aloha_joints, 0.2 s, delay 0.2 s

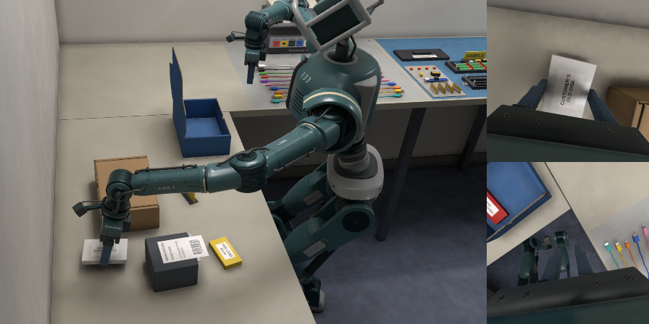R joints 105 69 -88 137 -75 97 -111, 299 -240 162, 0 0 -100, 1 -100 0, 26. L joints 88 56 -100 47 96 -69 5, 575 549 40, 21 5 -98, 23 -97 0, 78. Torso joints 340. Base. Camera 195 1578 1105, 4 -81 -58, -99 -11 8
[1.544, 0.971, -1.740, 0.828, 1.668, -1.202, 0.082, 0.71, 1.838, 1.205, -1.543, 2.397, -1.302, 1.687, -1.941, 0.24, 0.340, 0.000, 0.000, 0.000]

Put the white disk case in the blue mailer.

[1.734, 1.051, -1.747, 1.105, 1.604, -1.364, 0.241, 0.67, 1.838, 1.205, -1.543, 2.397, -1.304, 1.686, -1.942, 0.24, 0.340, 0.000, 0.000, 0.000]
